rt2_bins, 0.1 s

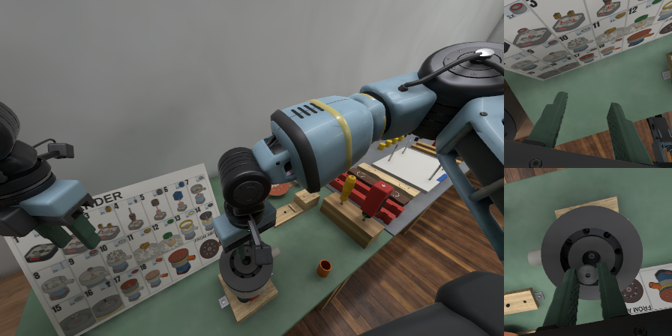R 373 -71 187, 1 -2 -100, -27 96 -2, 21. L 422 222 279, -1 0 -100, -32 -95 0, 44. Base. Head -16 36. Camera 168 -24 565, 77 -22 -59, -28 -96 0

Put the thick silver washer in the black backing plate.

0 127 129 123 128 128 128 255 128 128 128 128 128 128 152 128 128 128 128 128
